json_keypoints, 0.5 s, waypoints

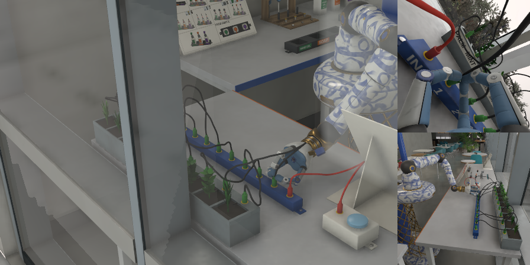R 629 225 66, 98 12 -13, 17 -85 49, 3, tips 0 -13 133, 1 4 134, -10 6 132. Base. Camera 1644 1354 1013, -50 -73 -47, -81 59 -5
{"arm": {"points": [510.7, 210.1, 82.1, 626.8, 234.5, 60.3, 630.7, 214.8, 71.6], "thumb": [0.0, -12.5, 133.3], "index": [1.3, 4.0, 134.2], "middle": [-10.1, 6.3, 132.5]}, "base": [0.0, 0.0, 0.000]}

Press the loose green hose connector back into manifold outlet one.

{"arm": {"points": [510.6, 209.7, 74.6, 626.8, 232.3, 52.8, 630.3, 215.3, 62.6], "thumb": [0.0, -5.3, 128.4], "index": [-8.8, -5.0, 124.7], "middle": [-1.5, 1.0, 126.4]}, "base": [-0.3, 0.1, 0.000]}
